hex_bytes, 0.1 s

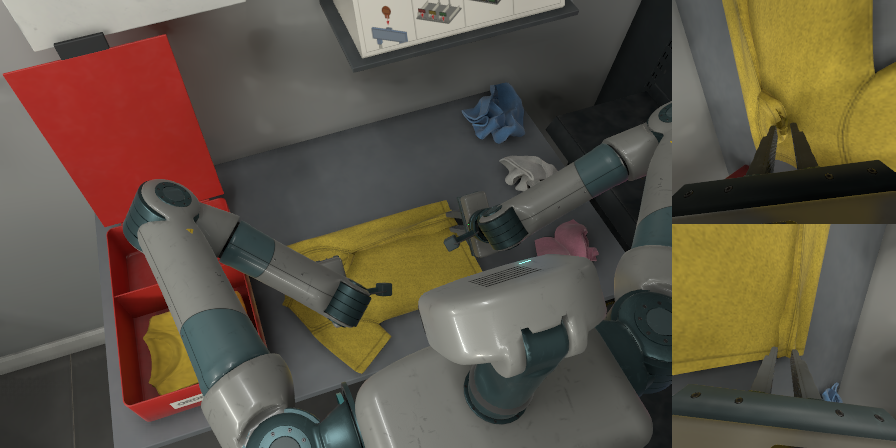R 213 1094 716, -19 79 58, -24 -61 75, 24. L -80 1092 570, -19 79 58, 23 61 -76, 25. Base. Camera 1126, -5 83 55, 100 6 0

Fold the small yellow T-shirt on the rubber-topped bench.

7FD7E77A185F803801C947FF8107AA793801802CD7800800800
